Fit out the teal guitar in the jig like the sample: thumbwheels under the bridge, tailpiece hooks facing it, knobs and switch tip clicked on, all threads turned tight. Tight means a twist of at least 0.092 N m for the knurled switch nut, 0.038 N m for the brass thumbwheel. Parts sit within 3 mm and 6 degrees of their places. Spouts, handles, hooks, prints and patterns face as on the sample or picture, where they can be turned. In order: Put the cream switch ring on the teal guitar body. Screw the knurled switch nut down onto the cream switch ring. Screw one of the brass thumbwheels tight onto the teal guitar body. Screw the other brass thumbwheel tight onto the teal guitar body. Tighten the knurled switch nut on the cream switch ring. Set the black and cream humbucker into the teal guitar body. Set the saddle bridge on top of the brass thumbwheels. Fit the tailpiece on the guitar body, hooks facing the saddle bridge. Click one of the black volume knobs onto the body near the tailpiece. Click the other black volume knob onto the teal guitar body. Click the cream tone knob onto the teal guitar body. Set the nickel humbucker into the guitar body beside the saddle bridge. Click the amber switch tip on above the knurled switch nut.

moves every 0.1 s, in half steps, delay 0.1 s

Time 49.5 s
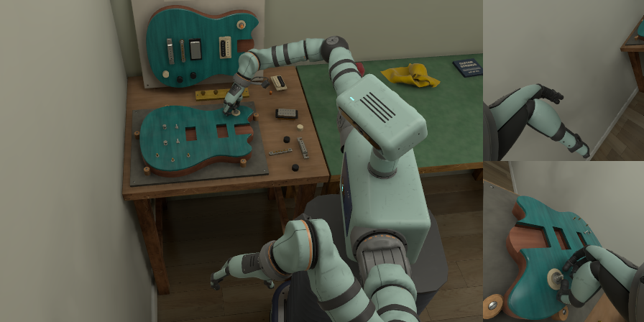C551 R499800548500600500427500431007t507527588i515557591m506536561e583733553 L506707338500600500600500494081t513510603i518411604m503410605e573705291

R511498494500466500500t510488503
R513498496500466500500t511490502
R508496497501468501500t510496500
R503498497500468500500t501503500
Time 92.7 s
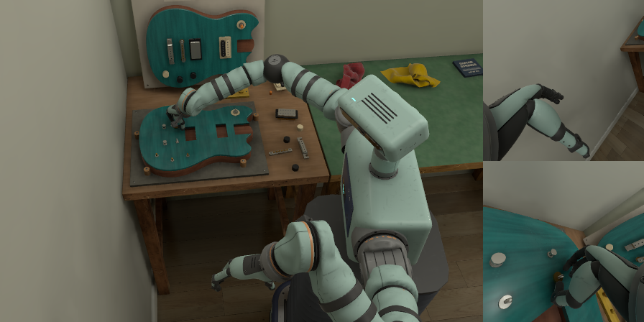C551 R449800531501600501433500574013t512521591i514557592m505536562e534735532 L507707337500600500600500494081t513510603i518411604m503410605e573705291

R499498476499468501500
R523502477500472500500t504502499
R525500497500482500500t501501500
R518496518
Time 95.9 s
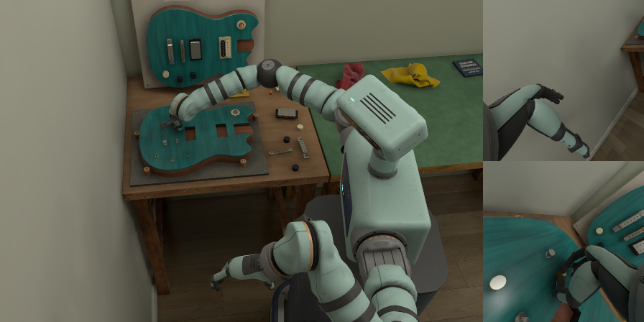C551 R450800530501600500460501592004t513527590i517550592m505537554e530736526 L507707337500600500600500494081t513510603i518411604m503410605e573705291

Rt501502499i500497499
R503494500t500499500i500501500m500500501
R503492500t500498500
R503488500t500498500i500502500
R503474500t500497500i500502499
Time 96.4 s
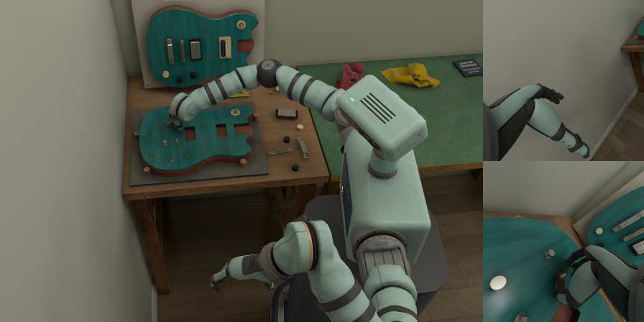C551 R450800530501600500460500592006t512525590i517551592m505536555e529736526 L506707337500600500600500494081t513510603i518411604m503410605e573705291

R503456500501496501500t500495501i499507500m500500501
R504432504501490501500t501497500m500500504
R506420508503486500500i498505500m500500505
R511436517504478499500m500500505
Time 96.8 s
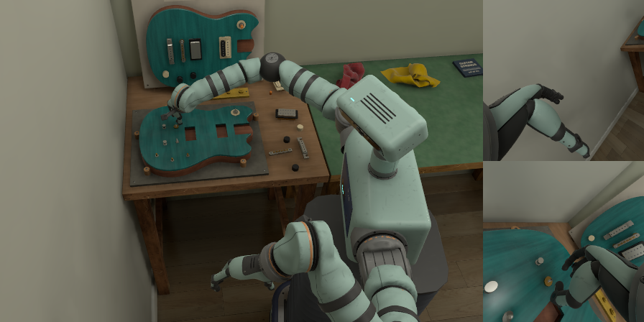C551 R450789530500600501456499590013t513521591i516557592m505536557e531731529 L506707337500600500600500494081t513510603i518411604m503410605e573705291

R516464527504470496500t501500500m500500504
R518484533506468494500e533486527
R521492535508466494500
R523496537508466494500
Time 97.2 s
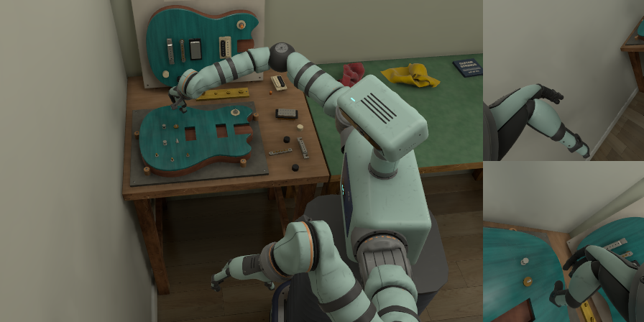C551 R453782536503600506437497577013t514521591i514558592m505536562e538726534 L506707337500600500600500494081t513510603i518411604m503410605e573705291

R523498540507466496500
R523496540507466496500
R523496537507466496500
R523498537507466496500
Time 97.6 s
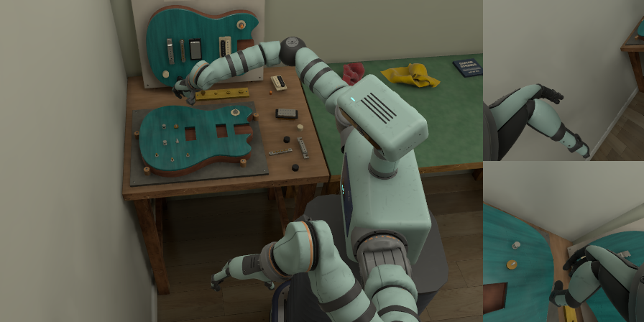C551 R458782545504599513418496558014t514521591i514558592m505536562e547725541 L506707337500600500600500494081t513510603i518411604m503410605e573705291

R523498537507466496500
R523498537507466496500
R523498537507466496500
R524498538507464496500
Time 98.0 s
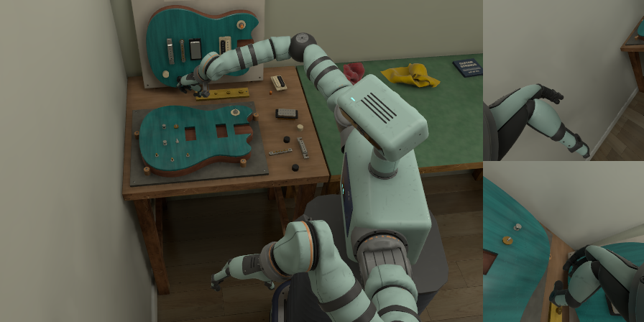C551 R463782553503598519406496534014t514521591i514558592m505536562e555725545 L506707337500600500600500494081t513510603i518411604m503410605e573705291

R524496538507464496500
R523498537508466494500
R521500535508466494500
R518502535507466496500
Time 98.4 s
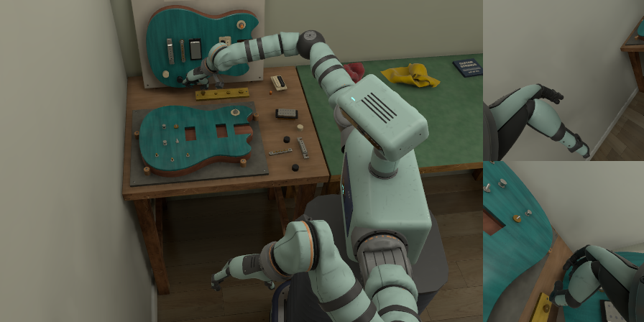C551 R467782562501597526400499508014t514521591i514558592m505536562e562724548 L507707337500600500600500494081t513510603i518411604m503410605e573705291

R518508535507466496500
R516520541507472496500
R513534547506480497500
R507556552503488500500
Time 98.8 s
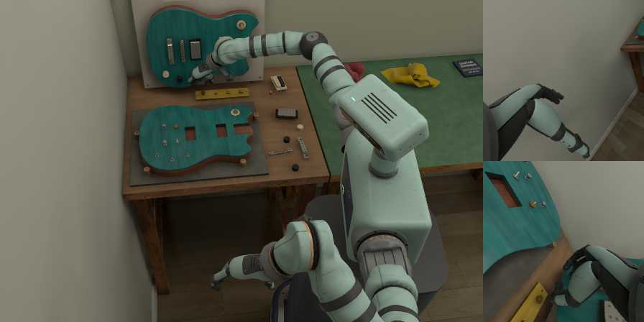C551 R471786571498595530401502485014t514521591i514558592m505536562e564726549 L507707337500600500600500494081t513510603i518411604m503410605e573705291

R500574551
R497572542
R499558533501500499500
R500530517
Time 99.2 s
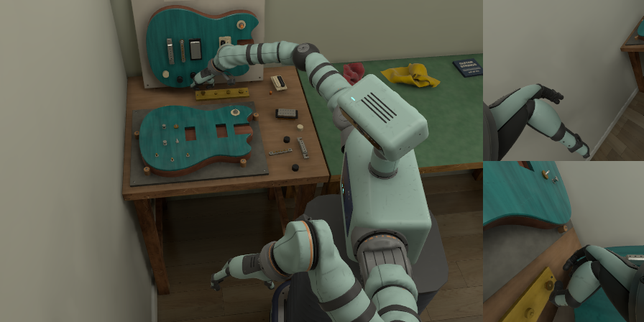C551 R470801581497595530402502481014t514521591i514558592m505536562e560736548 L506707337500600500600500494081t513510603i518411604m503410605e573705291

hold
hold
hold
hold
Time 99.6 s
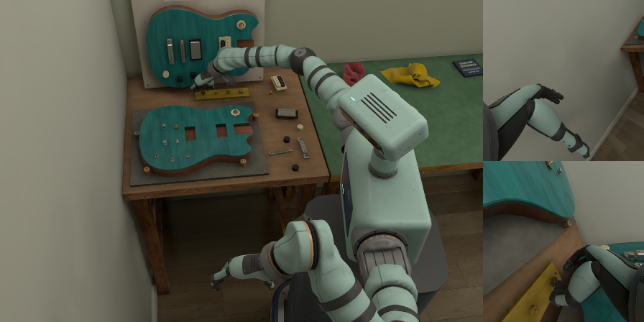C551 R470804583497595530402503481014t514521591i514558592m505536562e558740547 L507707337500600500600500494081t513510603i518411604m503410605e573705291

hold
R499498499
hold
hold
hold
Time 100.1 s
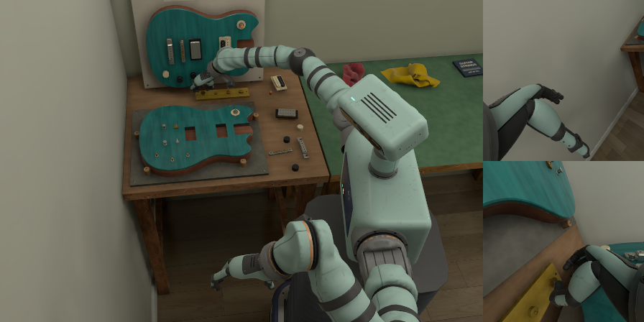C551 R470804583497595530402503481014t514521591i514558592m505536562e557740547 L506707337500600500600500494081t513510603i518411604m503410605e573705291

R501510507
R501524516
R500526514
R499518510
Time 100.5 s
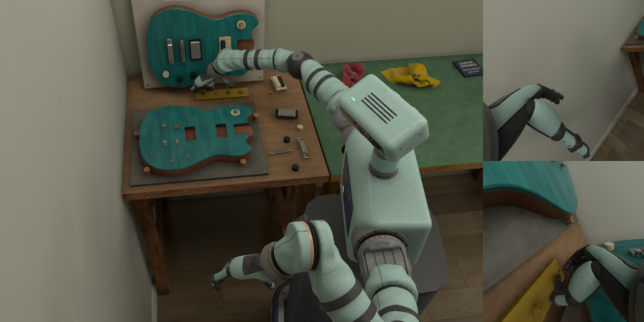C551 R470808585497595530402503481014t514521591i514558592m505536562e556743546 L507707337500600500600500494081t513510603i518411604m503410605e573705291

R500508506
hold
hold
hold
hold
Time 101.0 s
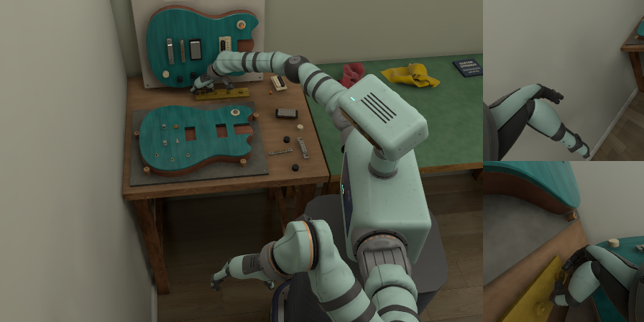C551 R469810586497595530402503481014t514521591i514558592m505536562e554746544 L507707337500600500600500494081t513510603i518411604m503410605e573705291

R504496499
hold
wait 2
Rt501505500i500495500
R501494499
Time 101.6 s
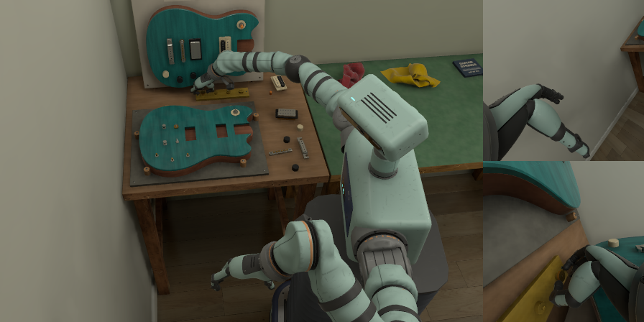C551 R470810586497595531402503481014t514521591i514558592m505536562e554746545 L506707337500600500600500494081t513510603i518411604m503410605e573705291

Ri501495500
R501498499i500495500
Rt500497500i501495500
Ri500497500
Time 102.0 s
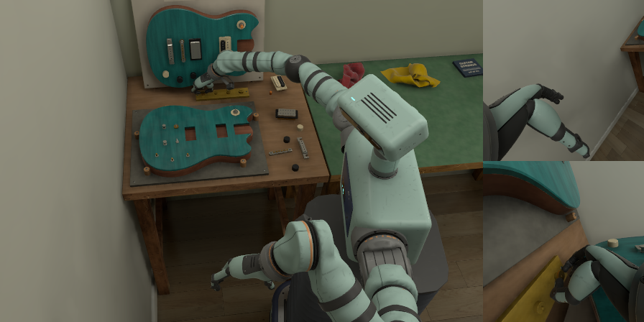C551 R470810586497595531402503481007t515525591i515553592m505536562e554746545 L507707337500600500600500494081t513510603i518411604m503410605e573705291

Rt500500499i500498499
Rt500504498i500497497m500500498
Rm500500497
R504496499i500497499
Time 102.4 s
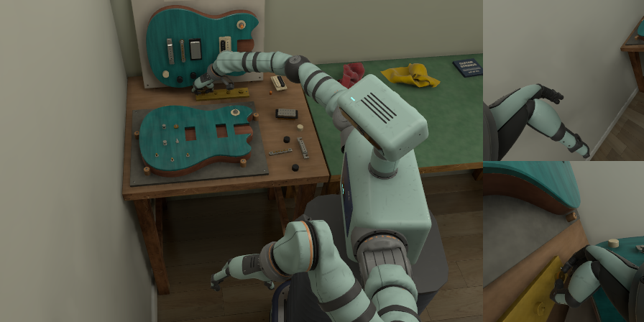C551 R470810586497595531402503481007t514524590i515550591m505536562e554746544 L506707337500600500600500494081t513510603i518411604m503410605e573705291

Rm500500497
Rt500502500m500500497
Ri501496499
Ri501496498m500500497
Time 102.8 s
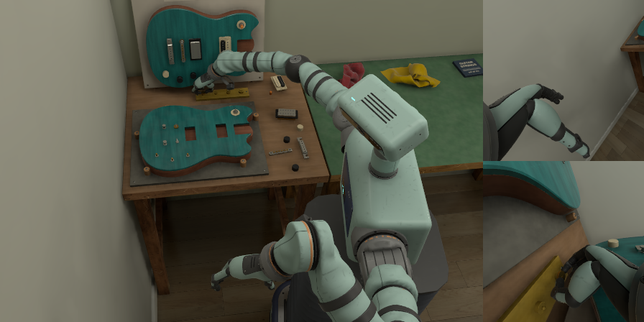C551 R470810586497595531402503481005t514526590i515550592m505536558e554746545 L507707337500600500600500494081t513510603i518411604m503410605e573705291

hold
Rt501503499i501495498
Rt501504499m500501498
Rt501504498i501494497
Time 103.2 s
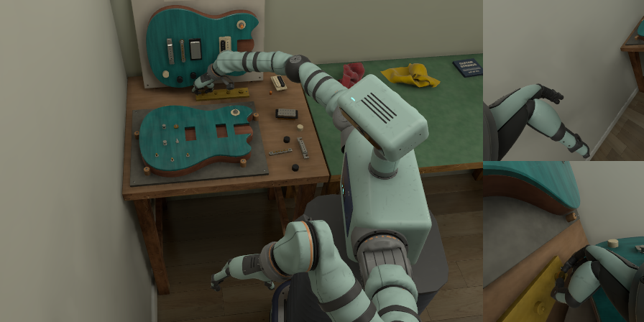C551 R470810586497595531402503481005t514525590i515550592m505536555e554746545 L506707337500600500600500494081t513510603i518411604m503410605e573705291

Rt501505498
Rm500501499
R503492500e497490500
R503484500
